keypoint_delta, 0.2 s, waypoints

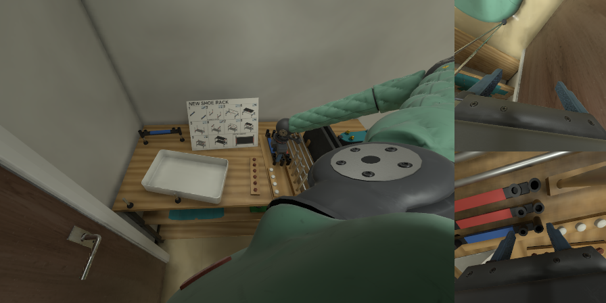R 276 777 628, 0 100 0, 4 0 -100, 64. L -302 955 -183, -25 87 42, -90 -5 -44, 110. Base. Head -38 50. Camera 1652, 0 77 64, 100 0 0

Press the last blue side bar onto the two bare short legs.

R500481501504499464497499536 L500500499 B500500500 E501500
